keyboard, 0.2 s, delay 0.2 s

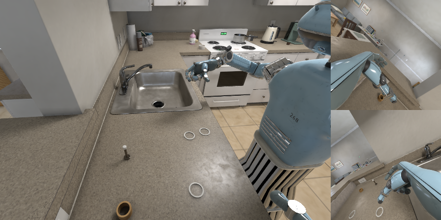R 164 332 692, -5 39 -92, -100 1 6, 39, tips 16 44 128, 17 130 127, 7 69 81, -10 63 71, -21 61 63. L 107 229 51, -56 16 81, 82 -5 58, 108, tips 16 -23 126, 25 -155 127, 7 -155 127, -11 -156 122, -28 -156 103. Camera 557, 0 60 80, 100 0 0

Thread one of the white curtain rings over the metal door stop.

R> d1 f19 s16 i4 q7 j2 x3 thumb 0 2 0 index 0 2 0 middle 0 1 1 ring 0 0 1 little 0 0 1
